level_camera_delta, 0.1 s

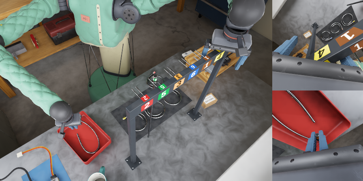R -324 953 438, -1 99 12, -99 1 -12, 9. L 297 530 492, 0 100 0, -96 0 27, 110. Camera 1009, 0 82 57, 100 0 0

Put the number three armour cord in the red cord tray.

R496520489516500503491 L500500499
